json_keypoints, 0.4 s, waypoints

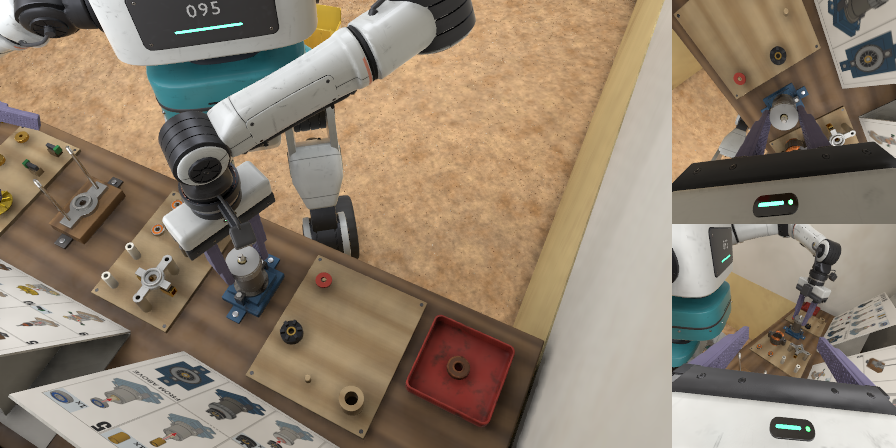R 304 -285 223, 20 91 -36, 98 -17 11, 128. L 450 0 89, 0 0 -100, 54 -84 0, 49. Camera 842 119 788, -53 3 -85, 14 99 -6
{"right": {"points": [280.1, -394.1, 266.5, 231.7, -272.0, 215.1, 376.5, -297.3, 231.8]}, "left": {"points": [450.5, 0.1, 208.8, 468.9, -29.2, 88.8, 431.4, 29.4, 88.9]}}

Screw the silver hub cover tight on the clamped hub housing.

{"left": {"points": [450.4, -0.1, 208.8, 441.6, -28.6, 88.8, 458.7, 28.8, 88.9]}}
